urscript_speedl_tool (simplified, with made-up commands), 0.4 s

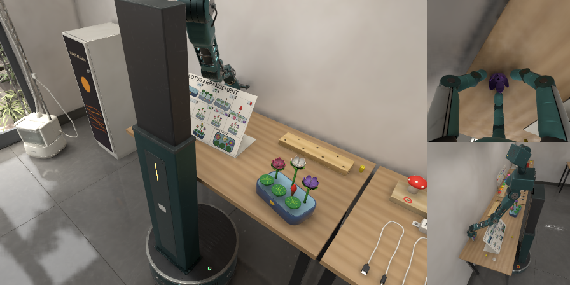R 110 821 1460, -1 100 0, -58 0 -81, 51, tips 0 -34 152, 29 17 152, -29 17 152. Base. Camera 845, 1 61 80, 100 -1 0

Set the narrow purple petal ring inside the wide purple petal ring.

speedl(in_tool([0.000, 0.000, 0.003, 0.00, 0.00, 0.00]), a=5)
rq_move(186)
set_thumb([0.000, 0.020, 0.000])
set_index([-0.018, -0.011, 0.000])
set_middle([0.019, -0.010, 0.000])
set_base([0.000, 0.000, 0.000])
